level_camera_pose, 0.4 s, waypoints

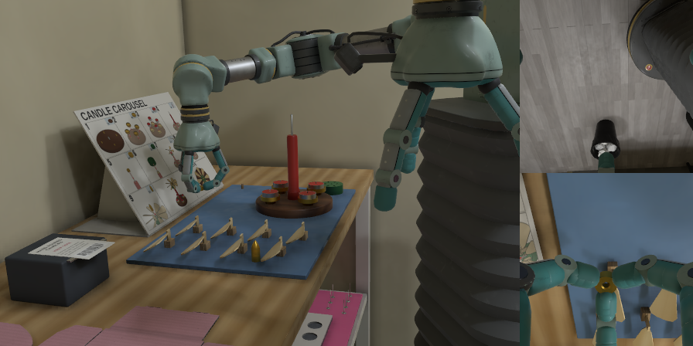R -140 302 1154, -1 100 1, 66 1 -75, 13, tips 0 -15 132, 12 7 132, -13 7 132. L 167 134 521, 0 100 0, -15 0 99, 142, tips 0 82 147, 71 -41 147, -71 -41 147. Base. Camera 389, -1 23 97, 100 4 0
R465575538499600501566501425013t500500500i500500500m500500500 L542534380500600500485500599142t500500500i500500500m500500500 B500500500

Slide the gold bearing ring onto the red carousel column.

R497547556500600500566500425000t500502498i496498497m505497497
